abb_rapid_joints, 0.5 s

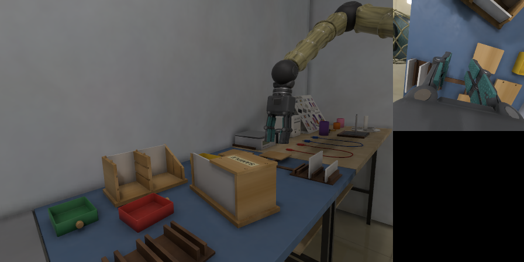R joints 121 30 52 123 -76 -48 -6, 589 -10 145, 2 19 -98, 100 -8 1, 41. Torso joints 619. Base. Camera 274 712 306, 69 -70 -16, -72 -70 -5
MoveAbsJ [121.4,30.2,52.3,123.3,-75.7,-48.4,-5.8], vmax, fine, tool0;
g_MoveTo 41.0;
Set_torso [619.1];
Set_base [0.0,0.0,0.0];

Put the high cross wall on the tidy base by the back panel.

MoveAbsJ [126.6,37.8,45.8,136.2,-82.3,-48.6,-1.7], vmax, fine, tool0;
